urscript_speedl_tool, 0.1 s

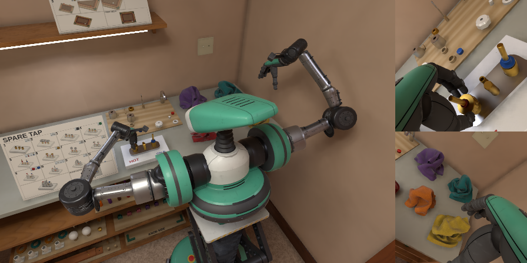R 336 533 977, 0 100 0, -39 0 92, 96, tips 15 -12 123, 21 106 124, 4 106 125, -13 107 122, -28 104 102. L -331 832 852, 0 100 0, 15 0 -99, 31, tips 17 -24 124, 24 -71 126, 6 -70 126, -10 -43 56, -22 -42 50. Base. Camera 920, 0 66 75, 100 0 0

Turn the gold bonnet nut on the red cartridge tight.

speedl(in_tool([0.000, 0.000, 0.000, 0.00, 0.00, 0.00]), a=5) # right
rq_move(0) # right
set_thumb([0.000, 0.000, 0.000]) # right
set_index([0.000, 0.000, 0.000]) # right
set_middle([0.000, 0.000, 0.000]) # right
set_ring([0.000, 0.000, 0.000]) # right
set_little([0.000, 0.000, 0.000]) # right
speedl(in_tool([0.005, -0.005, -0.144, 0.00, 0.00, 0.00]), a=5) # left
rq_move(152) # left
set_thumb([-0.011, 0.039, -0.001]) # left
set_index([-0.001, -0.040, 0.000]) # left
set_middle([0.003, -0.045, 0.000]) # left
set_ring([0.001, 0.013, 0.021]) # left
set_little([0.000, 0.000, 0.000]) # left
set_base([0.000, 0.000, 0.00])
